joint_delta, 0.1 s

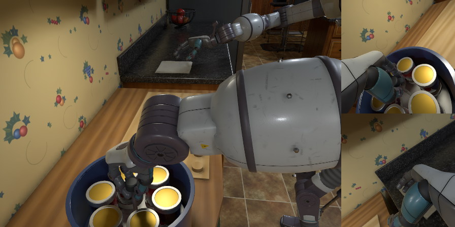R joints 80 56 -76 116 14 -44 136, 777 -125 163, 43 72 -54, 86 -51 1, 78, tips 22 9 153, 30 107 154, 6 107 154. L joints 97 97 -90 87 113 -43 -34, 559 759 125, 1 0 -100, -97 22 -1, 4, tips 20 -46 152, 35 -73 155, 9 -68 153. Torso joints 496. Base. Camera 312 1083 551, 36 -79 -50, -92 -40 -4

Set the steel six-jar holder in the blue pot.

R500501500501500500500499t500500500i500500500m500500500 L500502500503501499500501t500500500i500500500m500500500 B500500500
